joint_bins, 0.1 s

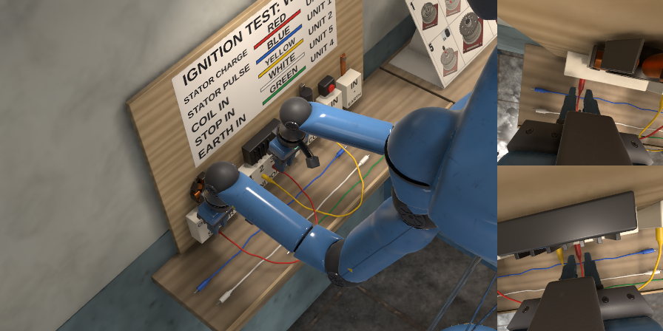R joints -28 28 76 -7 -90 28, 605 26 969, 28 0 -96, -2 -100 -1, 18. L joints 6 19 90 1 -94 -5, 606 265 969, 27 1 -96, 2 -100 0, 18. Torso joints 780. Base. Camera -299 869 2397, 51 -41 -75, -73 -67 -12

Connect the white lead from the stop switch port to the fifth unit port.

130 124 137 128 122 138 48 128 126 134 125 125 139 48 128 128 128 128
